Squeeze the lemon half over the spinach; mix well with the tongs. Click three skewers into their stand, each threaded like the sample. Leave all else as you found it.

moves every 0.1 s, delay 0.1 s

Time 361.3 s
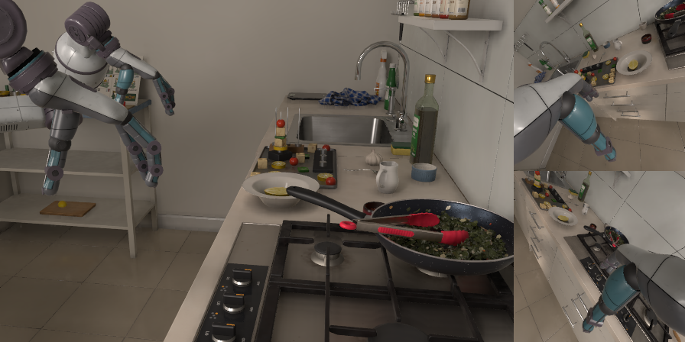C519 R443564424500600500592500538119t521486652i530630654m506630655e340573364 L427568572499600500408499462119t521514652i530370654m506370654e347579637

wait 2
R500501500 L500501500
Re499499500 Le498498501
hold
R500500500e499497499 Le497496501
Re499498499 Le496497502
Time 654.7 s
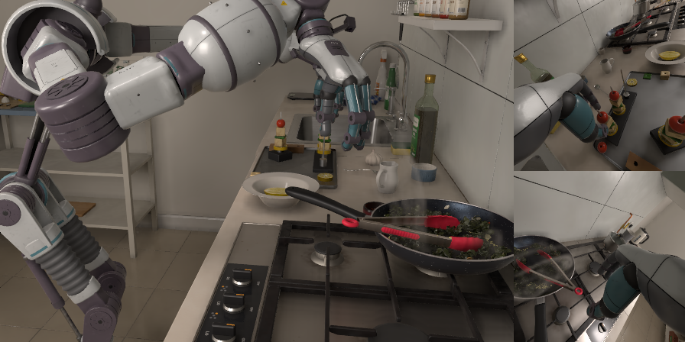C519 R538556461496600498539500408076t521510653i530606655m505606655e432544443 L560584650486598489437500578027t521474653i522409655m509446590e457528734

L498476467500510500500m500499502e515488481
L497487454500514500500t500501500e522496472
L496496444500516501500t500501500e526502465
L497497442500517500500e528503460
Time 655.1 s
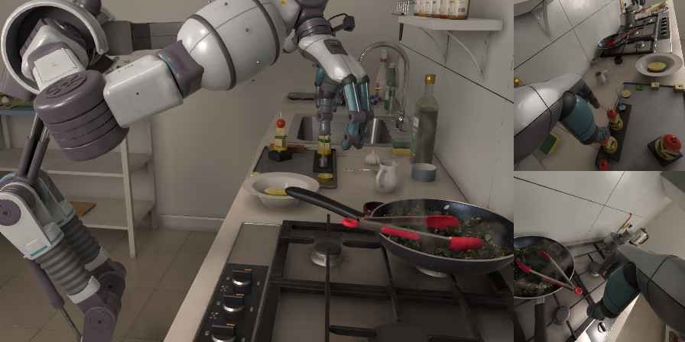C519 R538556461496600498539500408076t521510653i530606655m505606655e432544443 L559576635485598491450500587032t521478653i522405655m508446592e465525723

L496497442500518500500e527503457
L495498443500518500500e526503454
L495499442500518500500e524503451
L496501445500517500500e522503450
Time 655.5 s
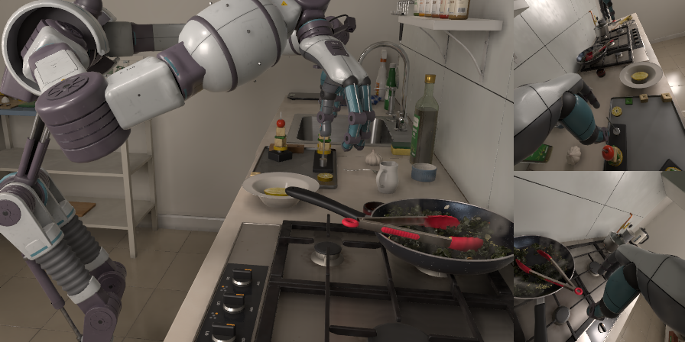C519 R538556461496600498539500408076t521510653i530606655m505606655e432544443 L557575610483598496475500597033t521478653i522405655m508445592e476526704

L496511453500514500500e517507456
L498524466500510500500e511514467
L499538482500505500500e505521481
L499550494500502500500e501527492
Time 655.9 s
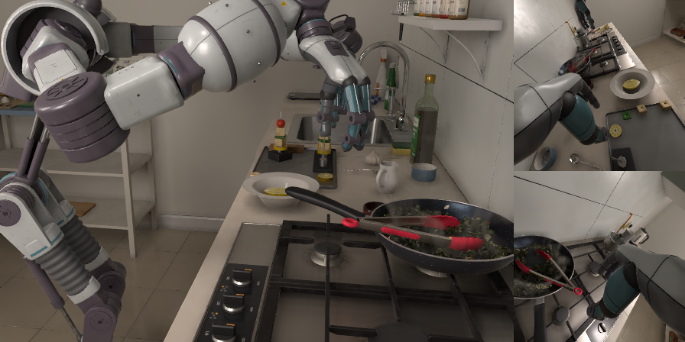C519 R538556461496600498539500408076t521510653i530606655m505606655e432544443 L556581592482598499493500600033t521478653i522405655m508445592e481532689

L500554500e498528498
L500551501e498526498
L500537500e498520499
L500523499e498512499
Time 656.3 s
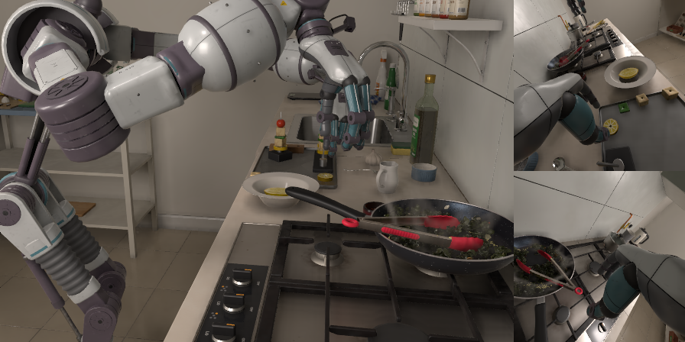C519 R539556461496600498539500408076t521510653i530606655m505606655e432544443 L556603592482598499494500600033t521478653i522405655m508445592e481543688

L500511500
hold
hold
hold
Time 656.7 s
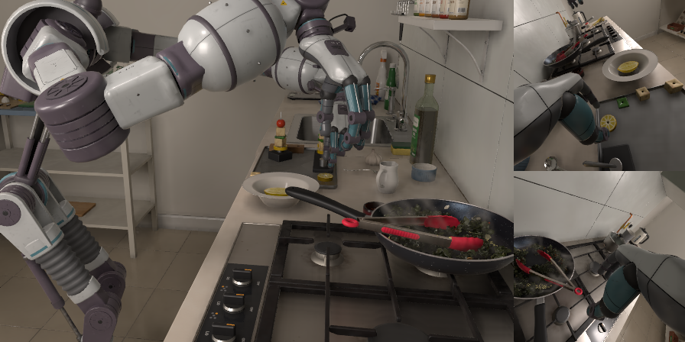C519 R538556461496600498539500408076t521510653i530606655m505606655e432544443 L556607592482598499494500600033t521478653i522405655m508445592e481544688

L498510499
L496521499
L495527499
L497524499
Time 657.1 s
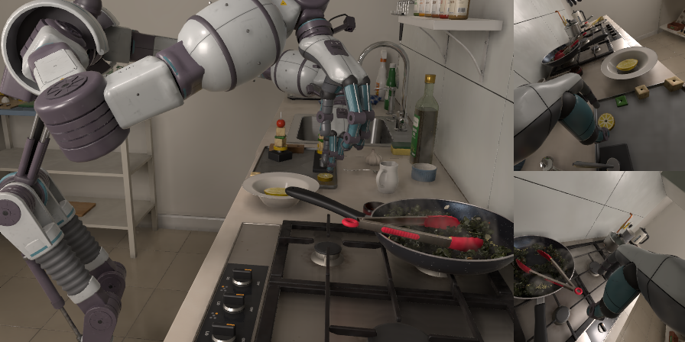C519 R538556461496600498539500408076t521510653i530606655m505606655e432544443 L555611592482598499494499600033t521478653i522405655m508445592e480547688

L499516499e498506499
L499508500e499502501
L500503500t500498500i500503499e500500501
Lt500495500i500506500e499502501
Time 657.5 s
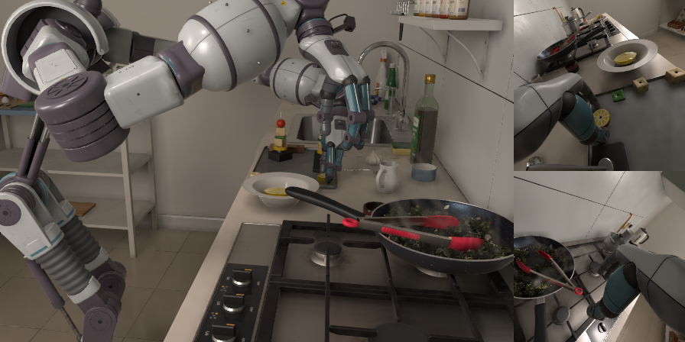C519 R538556461496600498539500408076t521510653i530606655m505606655e432544443 L554618591482598499494500600033t521478653i522405655m508445593e480550687

L500503500499500500500
Li500504500
Lt500496500i501506500
Lt500496500i501506500
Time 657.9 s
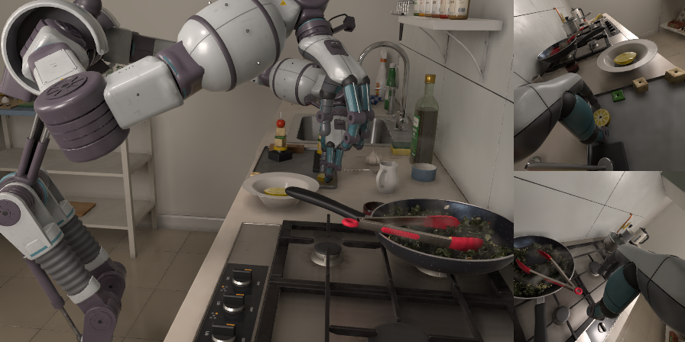C519 R538556461496600498539500408076t521510653i530606655m505606655e432544443 L554618592483598499494500600028t521476653i522410655m508445593e480550688

Lt500496500i500502500
Lt500497500i500502499
Lt501493499i501505499m500500497
Lt501490498i501509498m500501496
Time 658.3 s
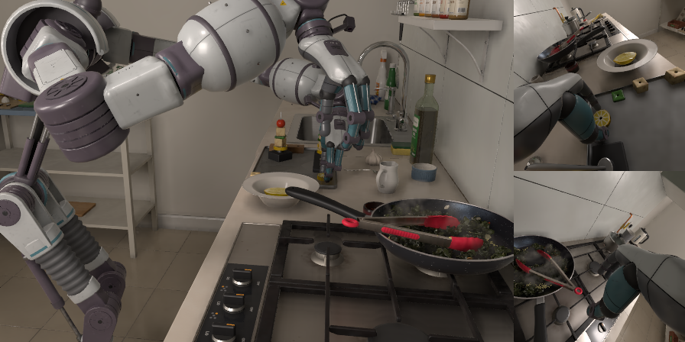C519 R538556461496600498539500408076t521510653i530606655m505606655e432544443 L554618592483598499494500600027t521476653i522413655m508445593e480550687

hold
Lt501489499m500500496
Li501508499m500500496
Lm500500496
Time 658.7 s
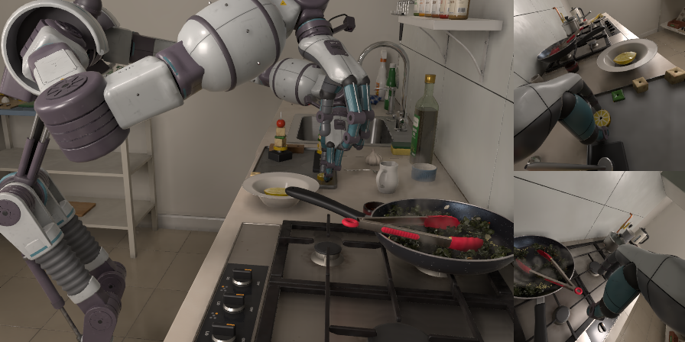C519 R538556461496600498539500408076t521510653i530606655m505606655e432544443 L554618592483598499494499600025t521476653i523415654m509446588e480550687

Lm500500496
hold
L500504499i501508498m500500496
hold
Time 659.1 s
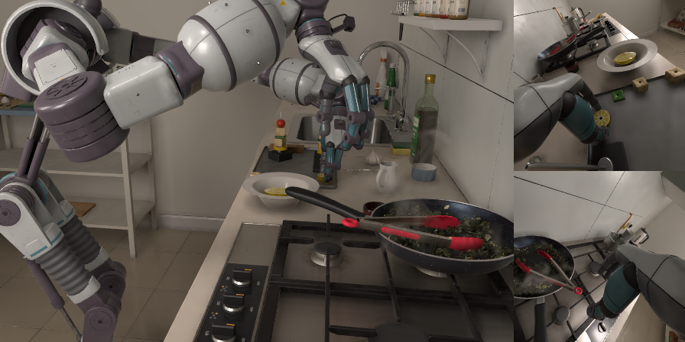C519 R538556461496600498539500408076t521510653i530606655m505606655e432544443 L554618592483598499494499600025t521475653i523415655m509446583e480550687

Lm500499497
L500503500
L500498500
L500490500
